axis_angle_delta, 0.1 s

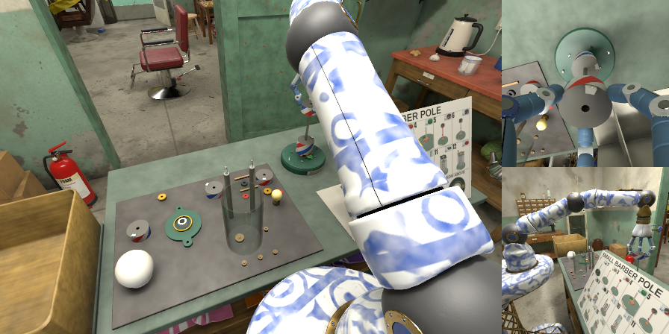R 554 -372 227, 0 -1 -100, -87 -49 0, 51, tips 0 -33 146, 29 17 146, -28 17 146. Base. Camera 101 181 589, 61 -44 -66, -59 -80 -1

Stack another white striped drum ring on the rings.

position: 0.0 0.0 -1.2; gripper: 3.6; thumb: 0.0 0.8 -0.2; index: -1.1 -0.6 -0.4; middle: 1.0 -0.6 -0.3
base: 0.0 0.0 0.0
